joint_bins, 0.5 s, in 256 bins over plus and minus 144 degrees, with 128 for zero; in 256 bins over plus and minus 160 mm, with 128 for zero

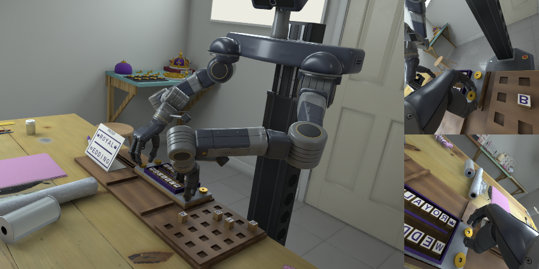R joints 55 54 -94 118 21 -83 60, 461 -152 64, 6 0 -100, 100 -3 6, 31, tips 14 23 124, 24 68 126, 6 69 125, -10 41 65, -21 39 58. L joints 25 73 -85 58 112 -97 -105, 466 95 50, -5 -4 -100, 76 64 -6, 21, tips 13 -31 122, 24 -62 124, 7 -72 125, -10 -43 56, -22 -42 51. Torso joints 488. Base. Camera 1061 743 530, -66 -69 -32, -74 66 10

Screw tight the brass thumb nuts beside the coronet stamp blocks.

131 129 127 128 131 133 122 75 128 129 128 128 128 128 128 128 128 128 128 128 128 128 128 128 128 128 128 128 128 128 50 128 128 128 127 129 128 128 131 128 128 128 128 128 128 128 128 128 128 128
